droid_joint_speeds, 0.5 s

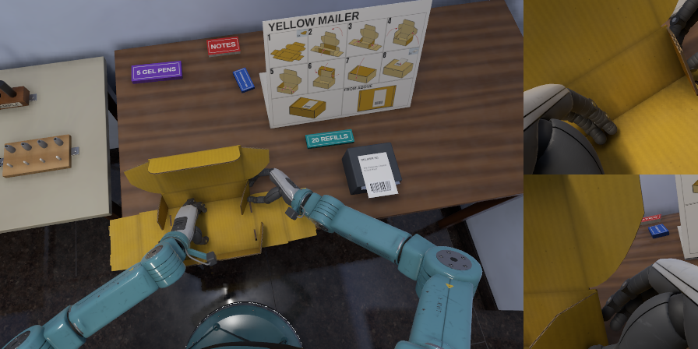R joints 41 44 -77 83 48 3 73, 494 -117 813, 5 83 -55, 100 -6 0, 27, tips 14 26 125, 21 69 125, 4 68 125. L joints 31 23 -66 102 0 -65 76, 428 19 798, 3 -26 -96, -100 1 -3, 61, tips 16 -10 124, 21 -87 126, 4 -85 124. Torso joints 349. Base. Camera 209 -88 1736, 33 -7 -94, -17 -99 1

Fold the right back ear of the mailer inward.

[-0.11, -0.19, -0.03, -0.15, 0.01, 0.34, 0.07, 0.70, 0.001, -0.002, -0.001, 0.000, -0.002, -0.001, 0.000, 0.000, 0.000, 0.00, 0.00, 0.00, 0.00, 0.00, 0.00, 0.00, 0.33, 0.000, 0.000, 0.000, 0.000, 0.000, 0.000, 0.000, 0.000, 0.000, 0.000, 0.000, 0.000, 0.000]
